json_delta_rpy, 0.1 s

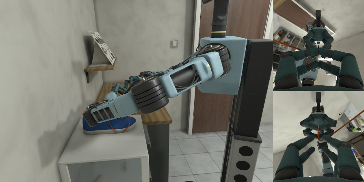R 440 147 239, 0 100 1, -58 1 -82, 19, tips 19 -18 131, 19 18 131, -19 18 131, -19 -18 131. L 452 169 230, -28 -94 19, 58 -1 81, 0, tips 19 5 109, 19 -6 109, -19 -5 108, -19 5 109. Base. Camera 112 880 500, 36 -88 -33, -93 -36 -5

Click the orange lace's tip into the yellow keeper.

{"right": {"position": {"x": 0.8, "y": 3.8, "z": 0.6}}}
